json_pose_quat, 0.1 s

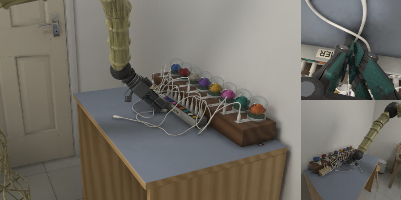R 825 -38 30, 70 -8 -71, 12 99 0, 5. Base. Camera 457 -1414 591, 22 91 -35, 97 -23 1
{"arm": {"position": [0.825, -0.038, 0.030], "rotation": [0.383, 0.055, 0.922, -0.022], "gripper": 0.005}, "base": [0.000, 0.000, 0.000]}

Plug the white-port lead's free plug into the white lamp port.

{"arm": {"position": [0.811, -0.036, 0.031], "rotation": [0.380, 0.066, 0.922, -0.029], "gripper": 0.031}}
